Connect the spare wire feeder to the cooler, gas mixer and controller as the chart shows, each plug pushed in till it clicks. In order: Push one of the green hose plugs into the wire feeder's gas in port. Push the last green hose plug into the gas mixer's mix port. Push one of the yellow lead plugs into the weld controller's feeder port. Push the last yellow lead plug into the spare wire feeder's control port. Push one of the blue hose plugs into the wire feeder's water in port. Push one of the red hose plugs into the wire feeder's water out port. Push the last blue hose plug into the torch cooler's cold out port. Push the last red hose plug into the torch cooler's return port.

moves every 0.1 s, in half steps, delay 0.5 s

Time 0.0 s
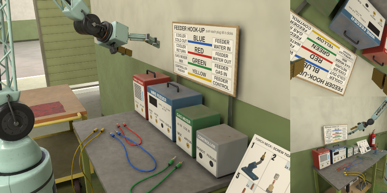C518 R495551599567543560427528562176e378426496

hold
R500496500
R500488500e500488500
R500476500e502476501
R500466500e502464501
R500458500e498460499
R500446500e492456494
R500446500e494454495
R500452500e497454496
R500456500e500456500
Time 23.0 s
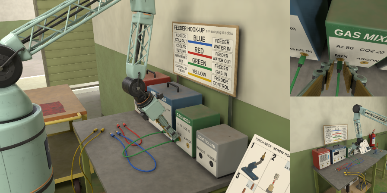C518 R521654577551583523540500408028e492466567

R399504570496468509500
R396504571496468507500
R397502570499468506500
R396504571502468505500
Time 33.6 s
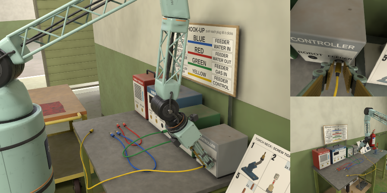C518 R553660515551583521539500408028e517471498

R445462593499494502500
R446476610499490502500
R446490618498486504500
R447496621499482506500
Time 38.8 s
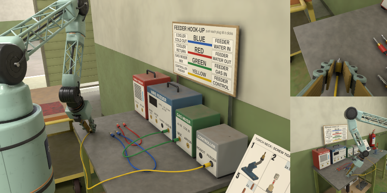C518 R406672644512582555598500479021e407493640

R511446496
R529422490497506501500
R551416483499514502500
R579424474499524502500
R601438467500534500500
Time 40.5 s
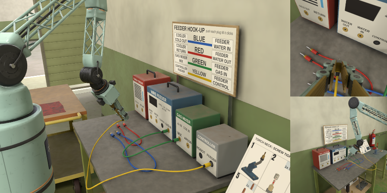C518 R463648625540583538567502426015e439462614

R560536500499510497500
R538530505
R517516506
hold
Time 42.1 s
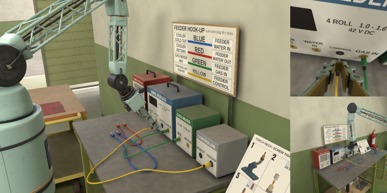C518 R502660620551583522539500408015e461471605

R519498507
R520500510
R518500509
R513500506
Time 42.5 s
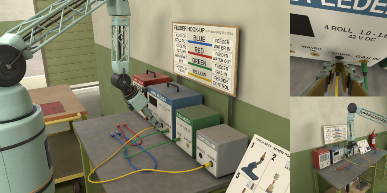C518 R505660622551583522539500408016e462471604

R505500503
R502500501
R500500500
hold
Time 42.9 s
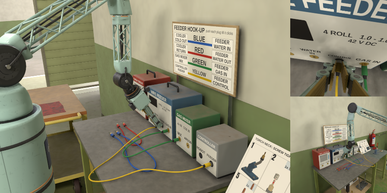C518 R507660622550584521539500408016e463471602

hold
R502500501500500500515
R500500500500500500512
hold
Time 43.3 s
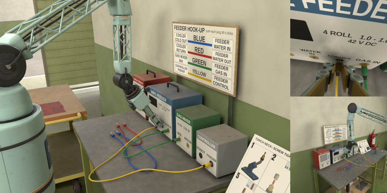C518 R507660622551583522539500408016e463471603

hold
hold
hold
R493490496
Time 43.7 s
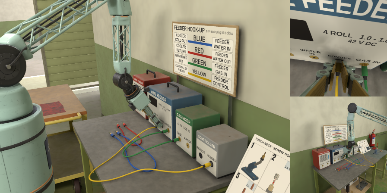C518 R507660622551583522539500408015e463471603

R479470492
R461450488500494500500
R443444485500482500500
R438454490500468500500
R443472494500458500500
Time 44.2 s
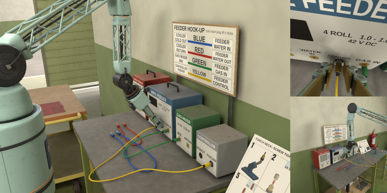C518 R507660622551583522539500408028e463471603

R449488499500450500500
R452498503501448503500
R453502506501448503500
R452504507503448504500
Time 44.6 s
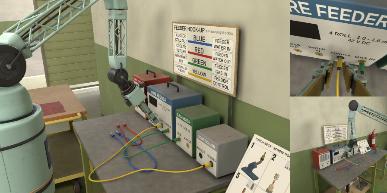C518 R500651620550583525544500410028e459463601

R453506506503446504500
R454504507503446504500
R454504507503446504500
R454506508502446505500
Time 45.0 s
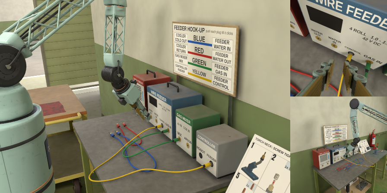C518 R489647620541583538570498429028e462459596

R454506508502446505500
R454504508502446505500
R454504508503446504500
R454506508503448504500
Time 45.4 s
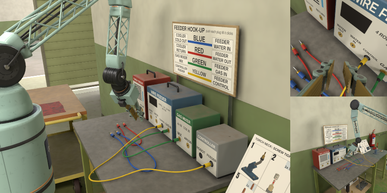C518 R479647621525583550591498458028e469460590

R454508511502448505500
R454510511502448505500
R457518510500450504500
R458528513501456503500
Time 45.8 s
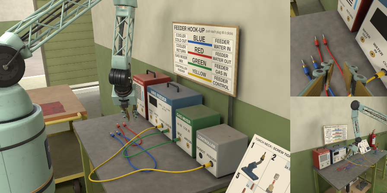C518 R469648623505583555600498493028e474460585

R466532515501466503500
R479534512501482503500
R488528507501492503500
hold
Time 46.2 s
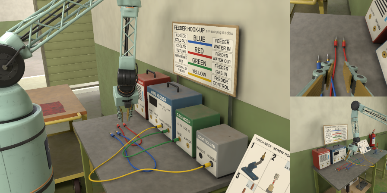C518 R460649626485583554596499529028e476461583

hold
hold
R493516510504500493500
R486534520508500488500
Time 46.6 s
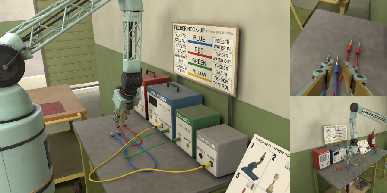C518 R453655628472583549586500551028e477467587

R486550515507500490500
R496554505503500495500
R501548498
R500538500
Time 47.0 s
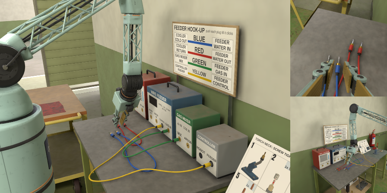C518 R452657629471582549586500551028e478470588

R502524501
R500514500
hold
R498504499500500500473
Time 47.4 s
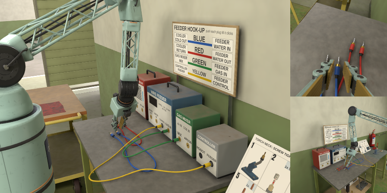C518 R450666631475582551585494552028e478479594

hold
hold
R498504499
hold
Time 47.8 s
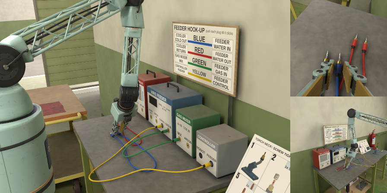C518 R450671631475582552585493552028e480485595

hold
R500478500
R503452499497504501500
R505432498497516501500
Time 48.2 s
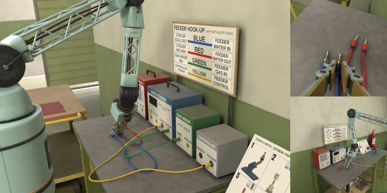C518 R450672631475582552585493552016e480485595

R507432499499530502500
R513442502499542502500
R516452499499548502500
R522462500500550500500
R528468498500550500500
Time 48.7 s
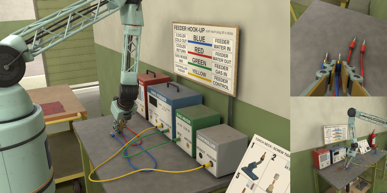C518 R451667631476582552586493551016e478480594

R531474500500550500500
R536480500500552500500
R539486502500552500500
R541490502498552499500
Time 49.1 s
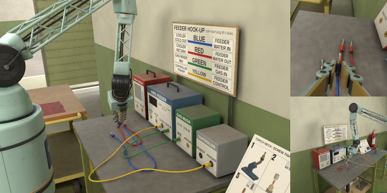C518 R453655631489582556596495526016e471468593

R542494501499552497500
R541498502499552497500
R541502502499554497500
R541506502498554499500
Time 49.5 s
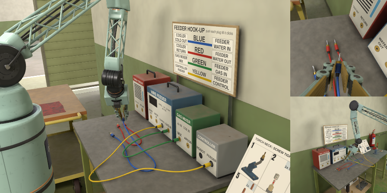C518 R459649631507582557600497491016e465463596

R541510502496554498500
R542512505497552496500
R539516506497552496500
R539522508499552497500
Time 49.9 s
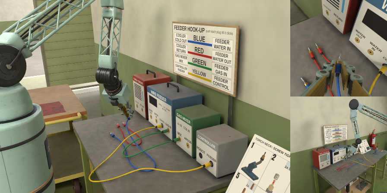C518 R468647631525582552590499457016e457461601

R540530513499548497500
R539534515499538497500
R533534514498522499500
R528526511
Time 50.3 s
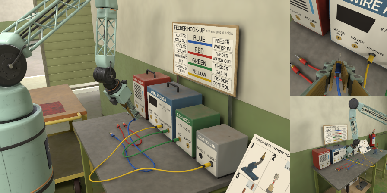C518 R476649631539583541572501431016e449462608

R517516506501502498500
hold
hold
hold
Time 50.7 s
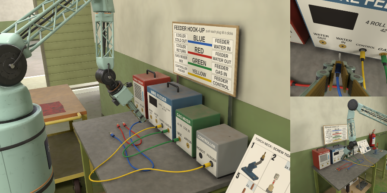C518 R485655633551582525543501410016e443467614

R511498505499500502500
R522498511
R526498511
R523498511
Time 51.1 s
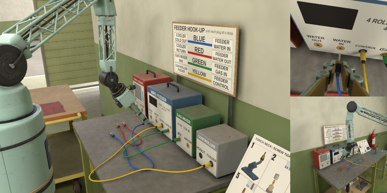C518 R489659635552582523539500408016e445471616

R523498511
R526500511500502500500
R526500511
R526498511
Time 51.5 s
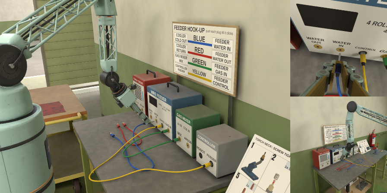C518 R491658636552582522539500408016e446471615

R526498511
R525498512
R523498511
R514498507
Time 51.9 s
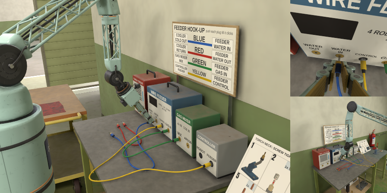C518 R496658638552583522539500408016e448471613

R505498503
R500498500
hold
R500498500
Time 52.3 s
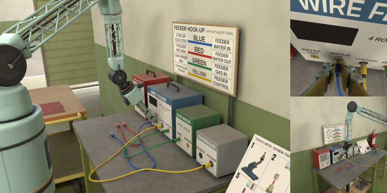C518 R499658639550584521539500408016e450470612

hold
hold
R500498500501500498515
R500498500501500498512
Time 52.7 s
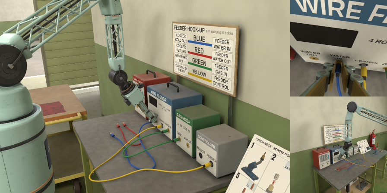C518 R500658640551583522539500408016e451471612

hold
hold
hold
hold
